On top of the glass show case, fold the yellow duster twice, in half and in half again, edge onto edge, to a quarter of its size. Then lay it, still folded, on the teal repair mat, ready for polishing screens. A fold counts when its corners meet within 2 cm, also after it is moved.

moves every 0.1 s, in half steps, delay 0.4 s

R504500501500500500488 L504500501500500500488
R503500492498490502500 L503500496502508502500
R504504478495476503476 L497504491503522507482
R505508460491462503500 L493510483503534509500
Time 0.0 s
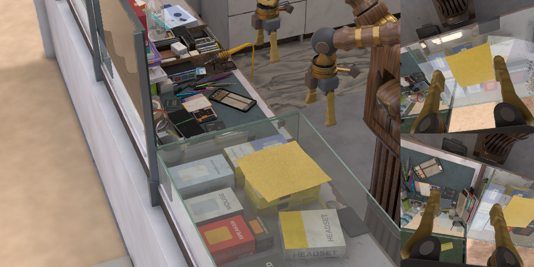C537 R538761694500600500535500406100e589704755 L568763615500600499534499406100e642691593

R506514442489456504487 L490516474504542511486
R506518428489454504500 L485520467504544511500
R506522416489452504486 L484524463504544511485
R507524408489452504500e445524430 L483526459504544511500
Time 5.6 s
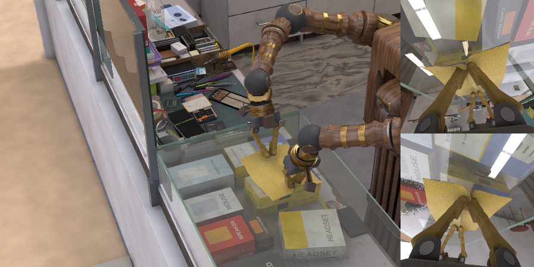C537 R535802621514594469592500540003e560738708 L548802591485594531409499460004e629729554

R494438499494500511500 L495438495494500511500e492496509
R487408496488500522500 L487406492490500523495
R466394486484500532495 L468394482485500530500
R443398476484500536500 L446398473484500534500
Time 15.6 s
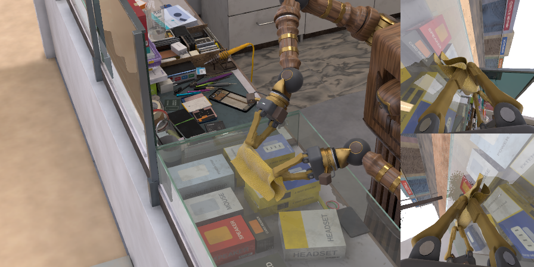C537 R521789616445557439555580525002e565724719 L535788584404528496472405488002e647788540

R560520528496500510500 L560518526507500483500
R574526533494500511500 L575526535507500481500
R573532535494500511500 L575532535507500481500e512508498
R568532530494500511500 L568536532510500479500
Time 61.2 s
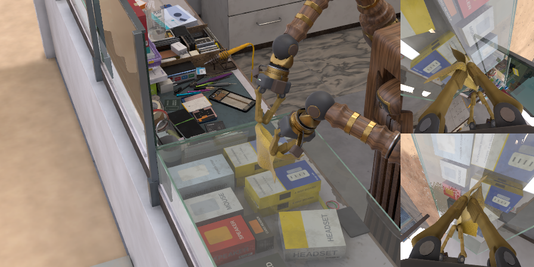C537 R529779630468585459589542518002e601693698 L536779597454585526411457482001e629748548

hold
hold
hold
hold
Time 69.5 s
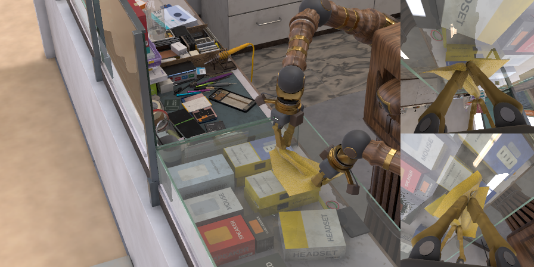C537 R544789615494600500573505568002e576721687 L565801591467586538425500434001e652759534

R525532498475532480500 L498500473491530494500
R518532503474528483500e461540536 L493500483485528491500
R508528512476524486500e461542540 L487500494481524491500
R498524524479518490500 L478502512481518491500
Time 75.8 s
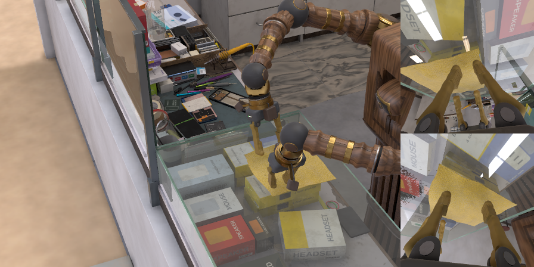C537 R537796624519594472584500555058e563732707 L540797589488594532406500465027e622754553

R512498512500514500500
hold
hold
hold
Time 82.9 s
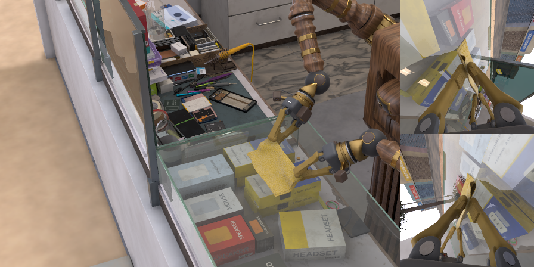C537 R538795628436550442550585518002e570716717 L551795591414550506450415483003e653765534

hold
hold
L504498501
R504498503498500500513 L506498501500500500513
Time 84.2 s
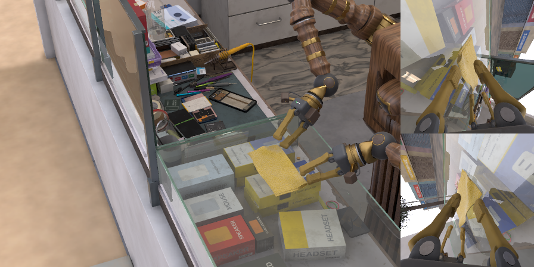C537 R544796630435548441548586517028e569718716 L557797593412548505452414483028e656767533

R465458527509498461500 L473460526518500452519
R463474528511496461500e574434470 L469468529518502452500
R461486528508498463500e616422392 L467476529518502456519
R460490522505498470500e648434310 L467484527515500462500
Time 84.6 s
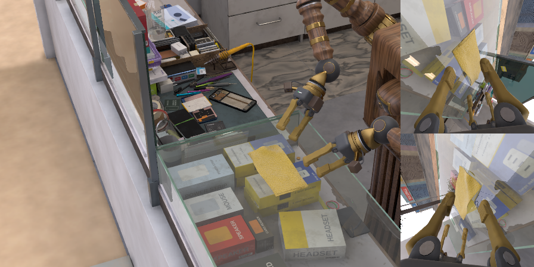C537 R547791633444561444560577522050e575709722 L560791595422562508438425478056e655759533

R455474517502500478500e649466278 L472492524514500466500
R455472517501500484500e603500309 L474498522511500469500
R458478519504500478500e537530364 L470500521505500468500
R455494525507500471500e469548420 L463504524495498467500
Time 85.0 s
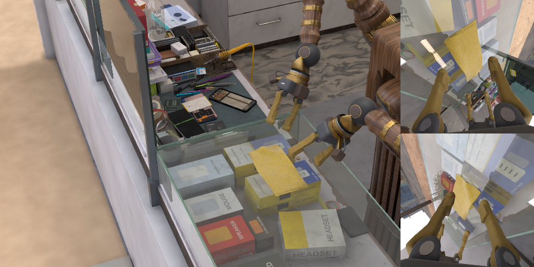C537 R541788638460575447575560528050e587697722 L555786599441579515421446472085e644752538

R448504532510498465500e429556453 L457512527488498465500
R444508533510498463500e405562474 L457520527482498464500
R444508533512498464500e394568482 L461524524480498464500
R446508533512498464500 L468528521480498464500
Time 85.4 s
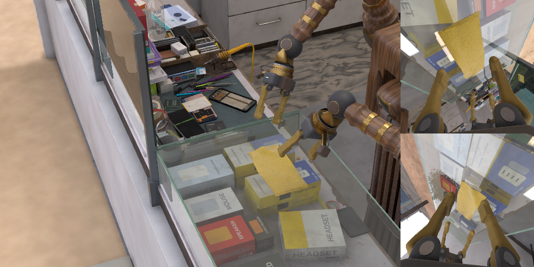C537 R533784640469579447581551528050e608691696 L550786602456588519412463470085e635749543

R450510530512498464500 L479530517480498464500
R459508526510498463500 L490532510480498464500
R468508521510500463500 L499524506487470469500
R479504517510500463500 L501514504495428481500e460512558
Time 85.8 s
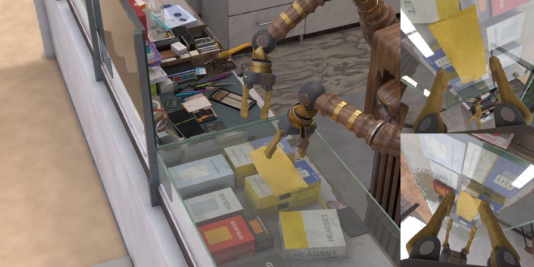C537 R524785645486586451589532532050e600697692 L543789606475596510407478472085e621746555

R490504512509498471500 L504504503503388494500e476510534
L504500501506366501500
R503500505501500492500 L504498501506356503500e488504520
L504496501508354503500
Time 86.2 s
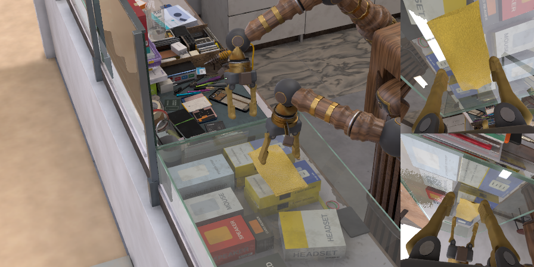C537 R516786649505590456593511534050e587706691 L540794608493600500406494466085e611744568

L504498501508352503500e484508520
L504498501508354503500
L506500501506380501500
L506498503504424501500
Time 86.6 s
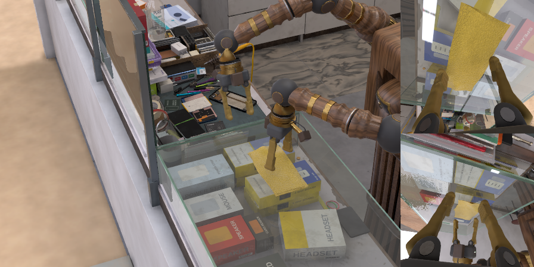C537 R515787650515590459594500535050e581712691 L540794608495600498452496412085e610743570

hold
hold
L504498501
hold
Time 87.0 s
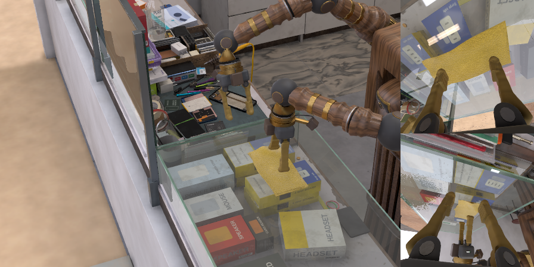C537 R515787650515590459594500534050e581712691 L540794608495600498524499403085e610742570

L504504501
L502524500e484534513
L502544500500498502500e482542511
L502548500e482544511
L504540503500502502500
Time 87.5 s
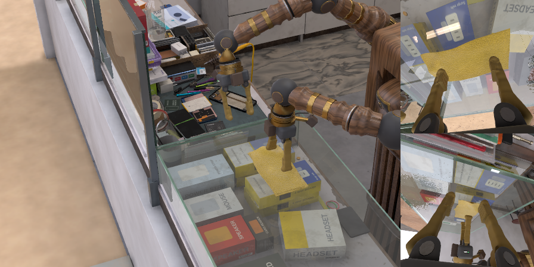C537 R515787650515590459594500534050e581712691 L540794608495600498534500406085e610741570

L502524502499516504500
L501512504499530508500
L497504506496542510500
L493500507498548512500
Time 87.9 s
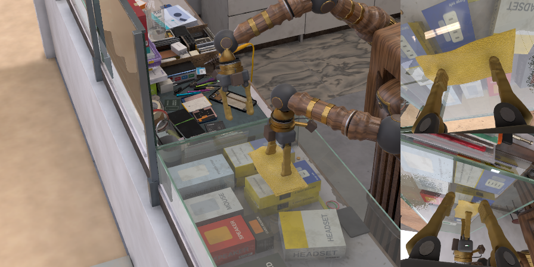C537 R515787650515590459594500534050e581712691 L540800608495600498534500406085e610744570

L488500510498550512500
L486500512500550512500e488528508
L484500513500550512500
L481500517500550512500
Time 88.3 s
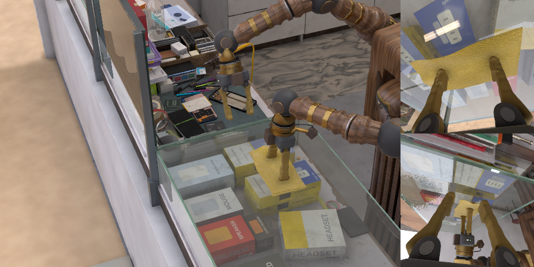C537 R515787650515590459594500534050e581712691 L539802608491600498522500402085e610746569

L477500518502550512500
L476500520502550512500
L474500520504550513500
L474500520504550513500
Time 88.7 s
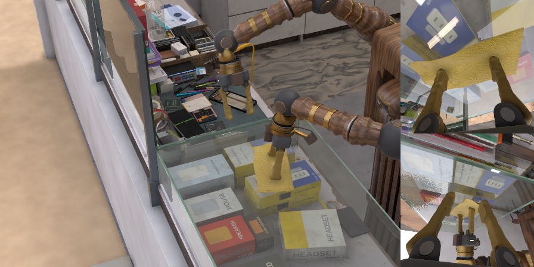C537 R515787650515590459594500534050e581712691 L537802610485599501495500400085e611747568

L474500520506550511500e478536525
L472500522506550511500e477536529
L474500520506550511500e475540530
L476500520506550511500
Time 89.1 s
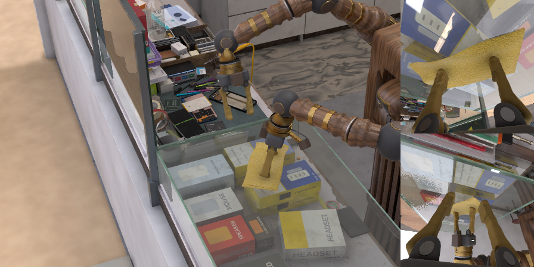C537 R515787650515590459594500534050e581712691 L532802612480598507468500405085e610748568

L476500520509552510500
L479500519509552510500
L481500517510550510500
R504498499 L485500516511550508500
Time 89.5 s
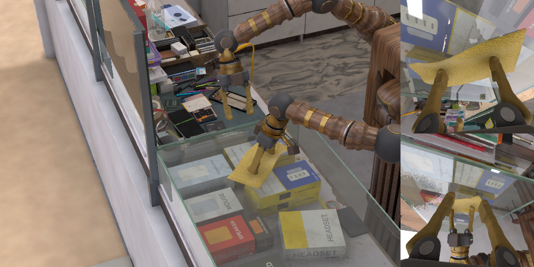C537 R515787650515590459594500534050e581712691 L528802615477596516443500418085e609751569

R506502487 L487500514511550508500
R509508473 L492500513511550506500
R512516453 L496500511511550506500
R516520440 L501498506511546504500
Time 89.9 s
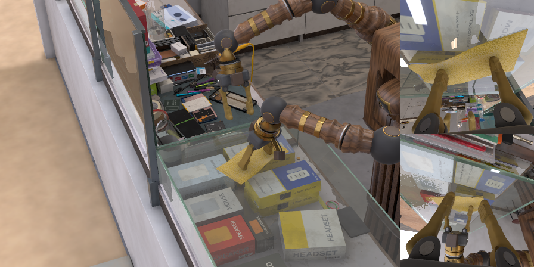C537 R515787650515590459594500534050e581712691 L523802618478594526422500437085e607754572

R518524428 L505486505508534503500
R519526424 L508474501504516503490
R516522428 L513462494502498502490e492498521
R517518438 L515458482500484500467e501498506
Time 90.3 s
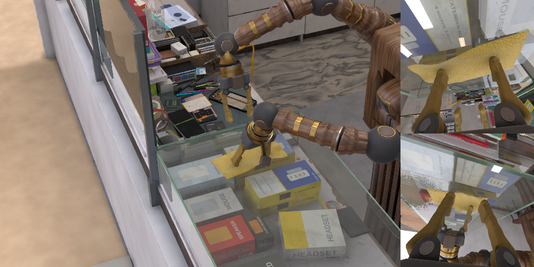C537 R515788646515590459594500534050e581714689 L521802620484592537408500460085e604756576

R514514452 L518468475500484500500
R512512466 L517480472
R509506481 L515490482
hold
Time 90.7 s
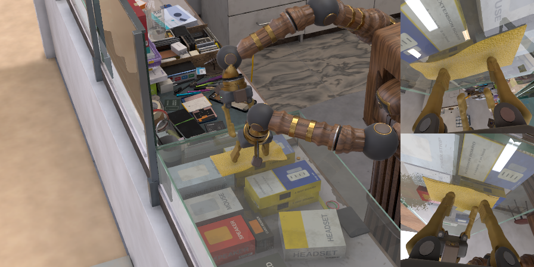C537 R517792634515590459594499534050e581719683 L520799620488590542404500473075e603756579

hold
hold
R508502503 L506502501
R507518509498506502500 L504518503500506500500
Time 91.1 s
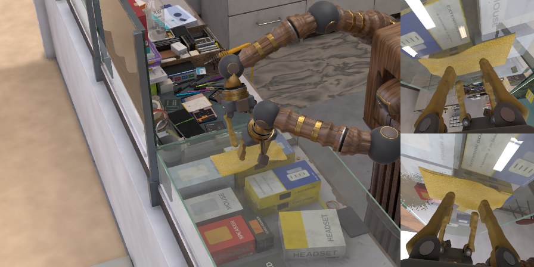C537 R518795627515590459594500534050e581722679 L522795616485590541406500466050e605755574

R506534513498512502500 L503536505502512500500
R504542513 L503542505
R505538509500508500500 L506538503
R505524505 L508524501
R506512503500502500488 L508512501500500502490
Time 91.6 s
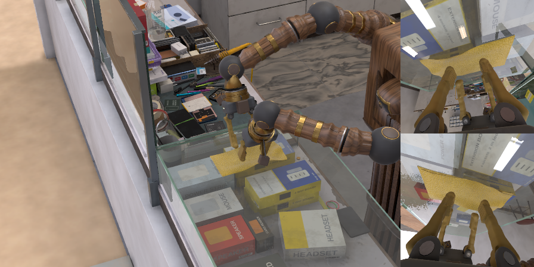C537 R518795627515590459594500534050e581722679 L522795615486590541406500467050e606755574

R504510503 L506508501498500500490
R500510500500500500490 L502508500498500500490
R498510500 L500508500498500500490
R496510499 L498510500500500500490
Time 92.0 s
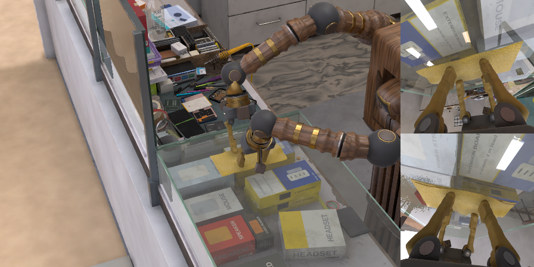C537 R518801628512590458596500529050e581722679 L522801616487590543404500471050e605758575

R496510499 L498510500500500500490
R498512500500500500490 L498510500500500500490
R498512500500500500490 L500510500498500500490
R498514498500500500490 L500512500498500500490
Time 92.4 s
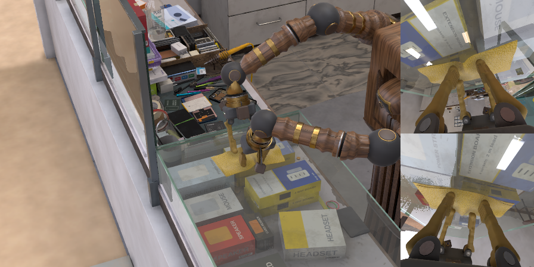C537 R518801628512590458596500529050e580723679 L521801616487590542404500472031e604758575

R500514500500500500490 L502510500498500500493
R502514500500500500490 L504510499500500500495
R504512503500500500490
R504512503500500500490
